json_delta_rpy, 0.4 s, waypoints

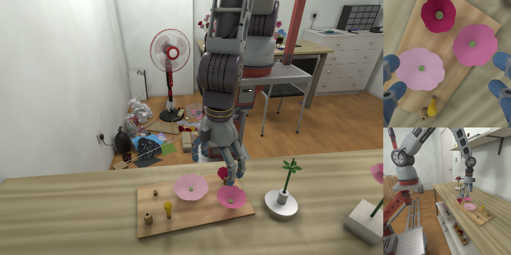R 651 -252 937, 0 1 -100, 81 59 1, 105, tips 18 -61 147, 18 60 147, -18 60 147, -18 -60 147. Base. Camera 1062 -362 1327, -84 9 -54, 12 99 -1

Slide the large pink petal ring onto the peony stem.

{"arm": {"position": {"x": -18.9, "y": -68.8, "z": -49.2}, "rotation": {"roll": -0.3, "pitch": -0.1, "yaw": 0.0}, "grip": 0.81, "thumb": {"thumb_x": 0.0, "thumb_y": 2.0, "thumb_z": -0.7}, "index": {"index_x": 0.0, "index_y": -0.4, "index_z": -0.7}, "middle": {"middle_x": 0.0, "middle_y": -0.6, "middle_z": -1.0}, "ring": {"ring_x": 0.0, "ring_y": 0.6, "ring_z": -0.7}}, "base": {"forward": 0.1, "left": 0.2, "turn_left": 0.0}}
